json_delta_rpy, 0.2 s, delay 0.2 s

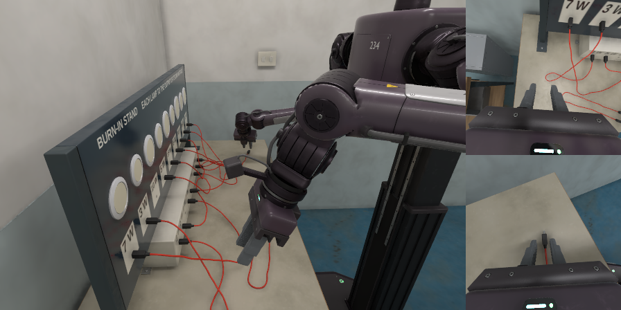R 379 -572 52, -17 -52 -84, -95 31 0, 26. L 466 345 258, 41 0 -91, 0 -100 0, 30. Base. Camera 495 669 596, -3 -90 -43, -100 3 -1

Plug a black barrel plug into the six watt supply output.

{"right": {"position": {"x": 0.4, "y": 1.1, "z": -0.7}}}
